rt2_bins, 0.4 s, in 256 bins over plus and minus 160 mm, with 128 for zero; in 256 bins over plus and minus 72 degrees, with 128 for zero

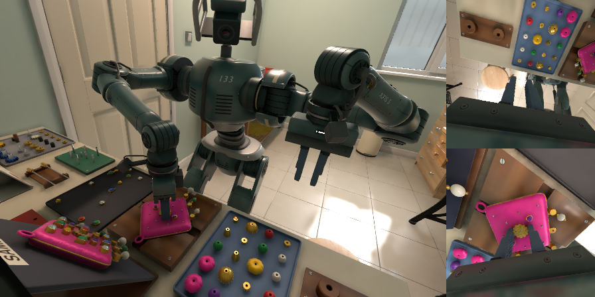R 444 94 45, 0 -1 -100, -68 -73 0, 30. L 333 385 211, -1 -1 -100, 7 -100 1, 20. Base. Camera 740 411 451, -78 -43 -46, -51 86 7

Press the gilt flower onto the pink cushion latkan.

0 128 128 125 128 128 128 162 128 128 128 128 128 128 209 128 128 128
